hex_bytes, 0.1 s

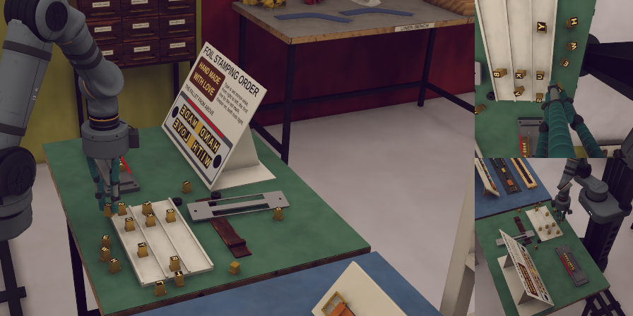R -272 785 1250, 0 100 -2, -32 -2 -95, 21. Base. Camera 853, 1 47 88, 100 -2 0

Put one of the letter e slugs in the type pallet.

7696C07FF7FA81773DDF4800800800
